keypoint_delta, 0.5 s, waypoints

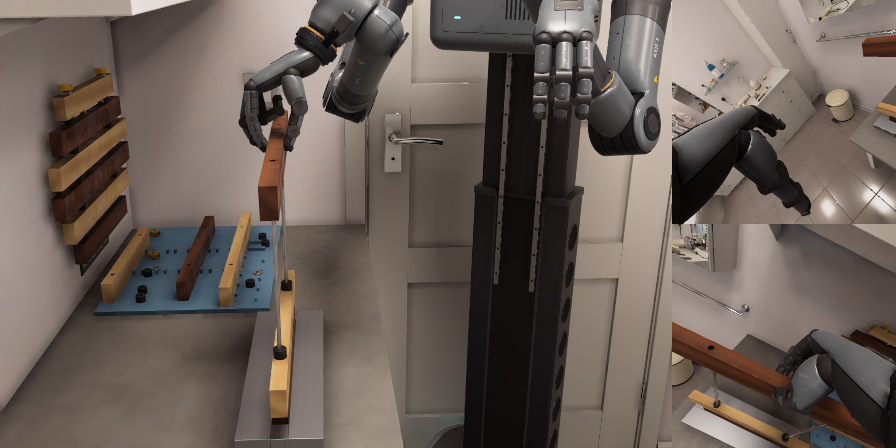R -94 234 1031, -1 97 -25, -100 -1 -1, 16, tips 16 26 123, 25 59 125, 6 59 125, -14 43 57. L 263 163 918, 0 100 0, 23 0 97, 96, tips 17 13 122, 29 -106 123, 6 -107 125, -18 -107 121. Camera 627, -1 33 94, 100 2 0

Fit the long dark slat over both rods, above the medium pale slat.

R501511500484500501514501501t504527491i499484494m500490496r500500500 L500500500
